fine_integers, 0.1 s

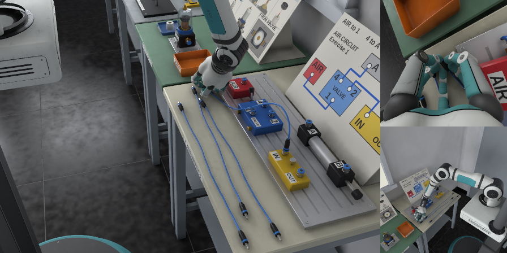R 579 287 22, -8 58 -81, 11 -80 -59, 20, tips 0 -17 145, 15 -5 144, 12 13 145, -13 15 145, -15 -4 145. Base. Camera 206 -770 771, 22 74 -64, 96 -29 0
57949,28711,2193,-25071,-1736,577,2035,0,-1744,14536,1483,-483,14444,1226,1277,14516,-1269,1465,14523,-1504,-445,14471,0,0,0

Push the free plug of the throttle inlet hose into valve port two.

57766,28657,2173,-25052,-2170,733,1891,0,-1844,14536,1683,-583,14544,1026,1377,14516,-1069,1465,14523,-1604,-545,14471,-2,-8,0
